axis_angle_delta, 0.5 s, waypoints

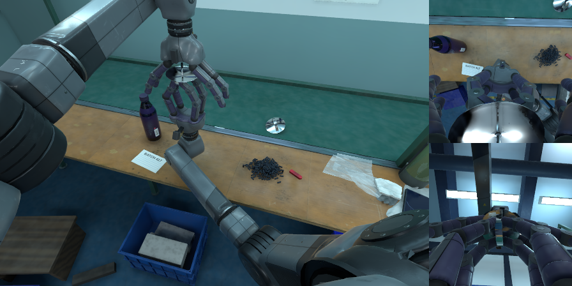R 645 -215 360, -1 2 100, -77 -64 0, 4, tips 22 -14 175, 22 9 173, -22 10 173, -22 -11 174. L 652 -224 302, 1 0 -100, -71 -71 -1, 151, tips 22 115 156, 22 -116 159, -22 -116 159, -22 116 159. Camera 123 -39 640, 64 -34 -69, -47 -88 0

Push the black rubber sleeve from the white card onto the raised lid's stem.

right position: 0.0 0.0 -0.2; rotation: 0.13 0.99 0.03 0.3; gripper: 0.0; thumb: 0.0 0.7 -0.2; index: 0.0 -0.7 -0.2; middle: 0.0 -0.5 -0.2; ring: 0.0 0.8 -0.2
left position: -0.2 0.5 1.5; rotation: -0.38 0.92 0.10 0.4; thumb: 0.0 0.0 0.0; index: 0.0 0.0 0.0; middle: 0.0 -0.1 0.0; ring: 0.0 0.0 0.0
